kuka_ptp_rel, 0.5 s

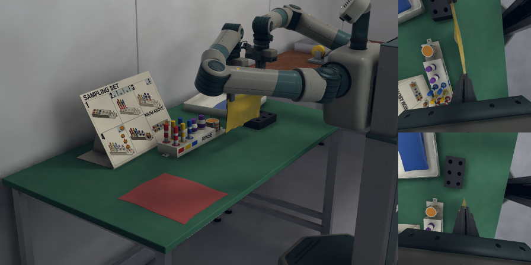R joints 108 5 -84 109 -71 91 15, 431 86 216, 0 0 -100, -100 2 0, 2. L joints 104 60 -79 129 111 -103 -19, 435 293 218, 0 0 -100, -100 3 0, 2. Torso joints 610. Base. Camera -751 2045 899, 57 -74 -36, -79 -61 1

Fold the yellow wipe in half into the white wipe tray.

R: PTP_REL {A1 -0.05, A2 0.31, A3 0.05, A4 0.25, A5 -0.01, A6 -0.05, A7 -0.04}
R: GRIP(2.9)
L: PTP_REL {A1 0.08, A2 -0.35, A3 -0.03, A4 -0.02, A5 0.06, A6 -0.04, A7 0.32}
L: GRIP(1.9)
SET_base({forward 4.4, left -19.9, turn_left 0.00})
